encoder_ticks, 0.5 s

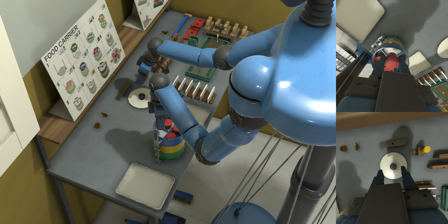R joints -3 41 44 4 -65 -11, 731 -167 963, 33 8 -94, 23 -97 0, 50. L joints -23 16 93 0 -110 66, 492 38 1002, -1 1 -100, 68 -73 -1, 39. Torso joints 827. Base. Camera -142 965 2315, 36 -56 -74, -84 -54 0
2013,2513,2544,2093,1311,1920,50,1782,2235,3109,2046,796,2804,39,827,0,0,2048

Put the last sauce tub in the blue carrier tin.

2013,2513,2545,2093,1311,1920,50,1783,2223,3050,2046,867,2803,36,827,0,0,2048
